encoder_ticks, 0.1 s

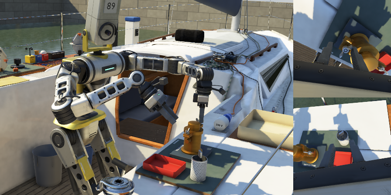R joints 64 51 -48 108 -125 73 31, 572 -223 1039, 72 19 -67, 26 -97 0, 36. L joints 91 13 -86 56 -92 94 62, 569 92 954, 0 0 -100, 34 -94 0, 46. Torso joints 383. Base. Camera 1107 -1401 1485, -47 84 -27, 87 50 5
2776,2633,1505,3275,628,2884,2404,36,3080,2200,1074,2684,1003,3123,2758,46,383,0,0,2048

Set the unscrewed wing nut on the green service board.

2775,2634,1506,3275,629,2883,2403,36,3080,2198,1073,2663,1000,3120,2751,46,383,0,0,2048
